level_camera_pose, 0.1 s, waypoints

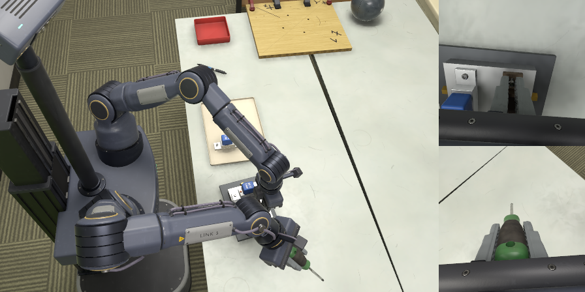R 194 976 349, 57 81 -13, -42 16 -89, 31. L 145 1155 591, 0 100 0, 29 0 -96, 8. Base. Camera 1220, 0 82 58, 100 0 0
R549744337557581487458516411031 L536789398500600500529500404008 B500500500

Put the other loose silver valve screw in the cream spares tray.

R548744337558581487458516411001 L536788398500600500529500404007
